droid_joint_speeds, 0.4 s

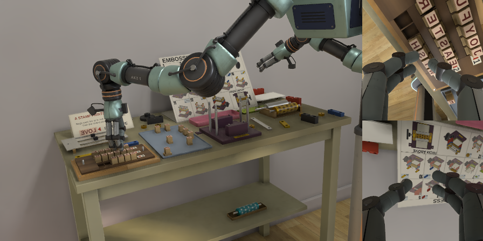R joints -25 2 140 0 -61 -87, 454 -242 205, 82 -1 -58, 2 100 1, 29, tips 0 -24 146, 12 22 147, -12 22 147. L joints 24 34 68 29 -98 114, 498 506 74, -6 2 -100, 59 -80 -5, 15, tips 0 17 145, 12 -13 145, -12 -17 146. Torso joints 837. Base. Camera -429 1104 479, 69 -65 -30, -70 -71 -7

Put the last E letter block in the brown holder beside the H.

[0.01, 0.00, -0.01, 0.00, 0.00, 0.00, 0.77, 0.000, 0.000, 0.000, 0.000, 0.000, 0.000, 0.000, 0.000, 0.000, -0.64, -0.19, 1.12, 0.00, -0.21, -0.33, 0.86, 0.000, 0.003, 0.000, 0.000, 0.000, 0.000, 0.000, 0.000, 0.000, 0.000, 0.000, 0.000, 0.000]
